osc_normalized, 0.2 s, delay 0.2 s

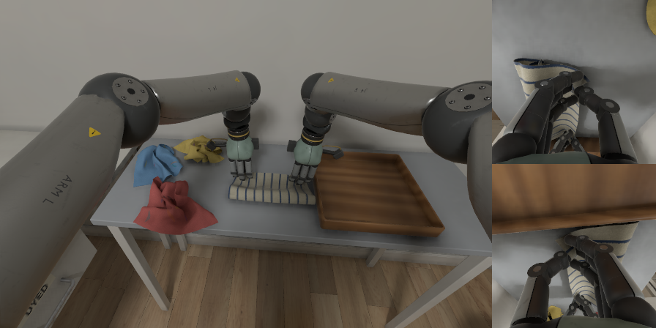R 688 -109 29, 0 9 -100, -100 2 0, 0, tips 0 -7 145, 23 -5 144, 0 9 149, -23 -2 145. L 690 63 30, 0 -8 -100, 100 -1 0, 0, tips 0 7 145, 23 5 144, 0 -9 149, -23 1 145. Base. Camera 141 7 550, 75 7 -66, 9 -100 0

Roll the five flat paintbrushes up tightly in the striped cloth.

[0.000, 0.000, 0.000, 0.000, 0.000, 0.000, 0.57, 0.000, -0.012, 0.002, 0.000, 0.036, 0.005, 0.000, 0.010, 0.001, 0.000, 0.032, 0.004, 0.000, 0.000, 0.000, 0.000, 0.000, 0.000, 0.57, 0.000, 0.010, -0.004, 0.000, -0.049, -0.001, 0.000, -0.014, -0.005, 0.000, -0.006, -0.002, 0.000, 0.000, 0.000]
